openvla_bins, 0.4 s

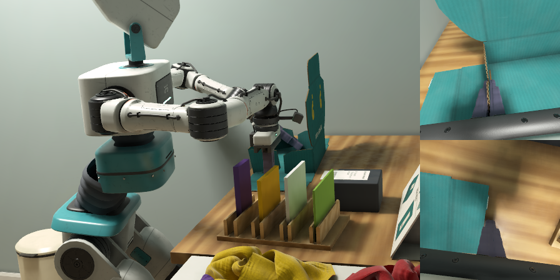R 164 133 1756, 8 97 23, -29 24 -93, 0. L 296 19 2158, 79 61 -9, -29 24 -93, 2. Base. Camera 552, -8 -97 -23

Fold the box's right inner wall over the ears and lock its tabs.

130 116 134 128 128 128 0 128 128 128 128 128 128 1 128 128 128
